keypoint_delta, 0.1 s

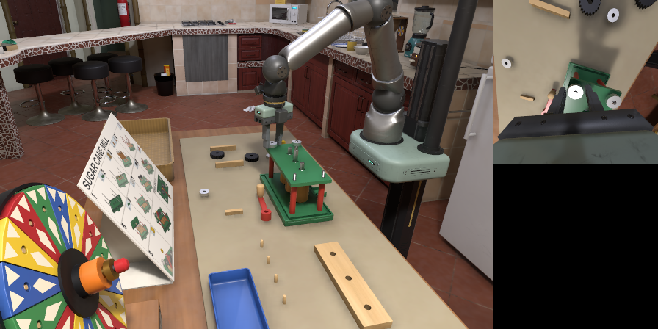R 82 437 1030, -1 100 0, 83 0 56, 37. Base. Camera 592, 0 45 90, 100 -1 0

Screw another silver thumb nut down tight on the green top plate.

R499500500521501482482500518 B500500500
